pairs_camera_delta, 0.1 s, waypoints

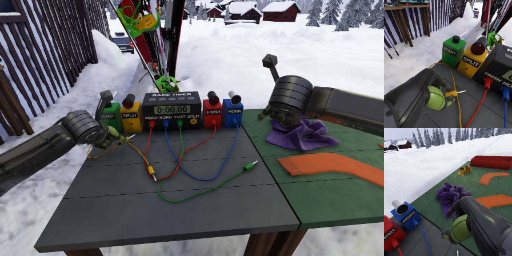R 239 -37 579, -25 31 92, 93 -19 32, 19, tips 15 23 124, 15 70 125, 7 44 74, -10 40 66, -21 39 60. L -248 43 648, 47 39 79, 81 17 -57, 2, tips 17 -34 125, 17 -58 126, 7 -45 63, -10 -43 56, -22 -42 50. Base. Camera 1219, 0 -84 -54

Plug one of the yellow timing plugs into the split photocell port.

R: position x=+0 y=+0 z=+0 rotation rx=-0.2 ry=+0.7 rz=+0.5 thumb thumb_x=+0 thumb_y=+0 thumb_z=+0 index index_x=+0 index_y=+0 index_z=+0 middle middle_x=+0 middle_y=+0 middle_z=-1 ring ring_x=+0 ring_y=+0 ring_z=+0 little little_x=+0 little_y=+0 little_z=+0 | L: position x=+3 y=-14 z=+30 rotation rx=-0.6 ry=-20.8 rz=-15.5 grip=-2 thumb thumb_x=+2 thumb_y=-15 thumb_z=-5 index index_x=+2 index_y=+14 index_z=-5 middle middle_x=+0 middle_y=+0 middle_z=+1 ring ring_x=+0 ring_y=+1 ring_z=+0 little little_x=+1 little_y=+0 little_z=+0 | base forward=+0 left=+0 turn_left=+0.0
